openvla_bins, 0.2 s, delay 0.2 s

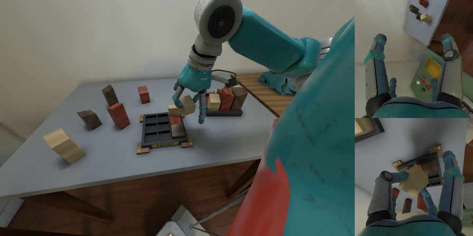R 32 -48 372, -16 59 79, -86 31 -41, 36, tips 0 -24 122, 75 0 122, 0 25 122, -75 0 122. L -416 134 -204, -9 -20 98, 92 36 15, 126, tips 0 73 123, 73 0 123, 0 -73 123, -73 0 123. Base. Head -46 43. Camera 352, 0 -73 -68

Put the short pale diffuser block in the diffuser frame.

118 127 123 117 159 163 42 128 128 128 128 128 128 128 128 128 128 128 128 128 128 128 128 128 128 255 128 128 128 128 128 128 128 128 128 128 128 128 128 128 128 128 128
